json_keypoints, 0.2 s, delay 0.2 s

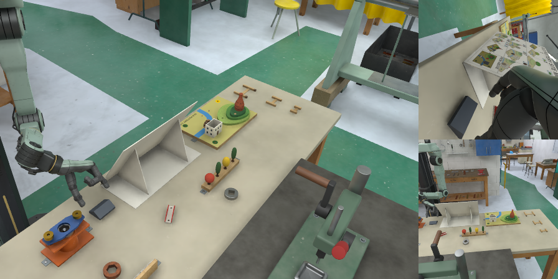R 106 -419 83, 12 -63 -77, 98 20 0, 64, tips 20 -1 149, 20 112 150, 8 53 89, -14 49 79. Base. Camera -324 -1347 1121, 58 53 -62, 71 -69 8
{"arm": {"points": [91.1, -343.2, 175.3, 64.6, -427.2, 83.6, 146.9, -410.8, 83.3], "thumb": [19.6, -0.7, 148.9], "index": [19.6, 112.2, 150.2], "middle": [7.6, 52.5, 89.1], "ring": [-13.6, 48.6, 79.4]}, "base": [0.0, 0.0, 0.000]}

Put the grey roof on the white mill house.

{"arm": {"points": [92.1, -344.9, 170.6, 65.5, -428.8, 78.9, 147.6, -412.7, 78.5], "thumb": [19.6, -0.6, 148.9], "index": [19.6, 112.4, 150.1], "middle": [7.5, 52.7, 89.0], "ring": [-13.6, 48.4, 79.3]}, "base": [-0.2, 0.0, 0.000]}
